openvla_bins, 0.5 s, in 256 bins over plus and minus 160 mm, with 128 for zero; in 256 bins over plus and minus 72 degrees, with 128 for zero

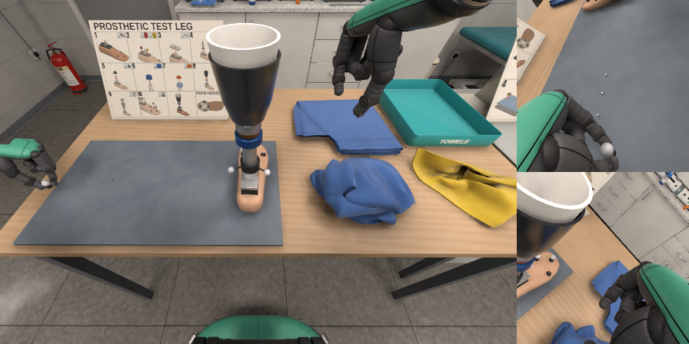R 130 -107 295, 0 64 77, -26 -74 62, 24, tips 15 20 124, 15 74 125, 6 44 74, -10 40 66, -22 39 59. L -513 26 503, 9 77 64, -88 37 -31, 2, tips 15 -34 124, 16 -58 126, 7 -45 64, -10 -42 57, -22 -41 52. Base. Head 0 42. Camera 1266, 0 -63 -77

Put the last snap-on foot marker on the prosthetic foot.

128 128 128 128 128 128 66 128 128 128 128 128 128 128 128 128 128 128 128 128 128 128 216 95 117 128 135 136 0 128 128 128 128 128 128 128 128 128 128 128 128 128 128 128 128 128 128 128 128
